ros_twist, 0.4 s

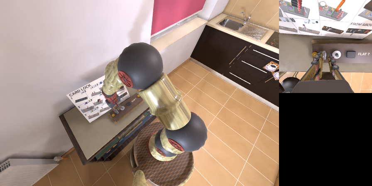R 431 150 108, 0 1 -100, 27 -96 -1, 17. Base. Camera 38 161 904, 47 -27 -84, -49 -87 0

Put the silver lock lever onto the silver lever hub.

twist: {linear: {x: 0.051, y: -0.150, z: 0.042}, angular: {x: 0.00, y: -0.01, z: 0.66}}
gripper: {position: 0.037}
cmd_vel: {linear: {x: 0.000, y: 0.000}, angular: {z: 0.000}}
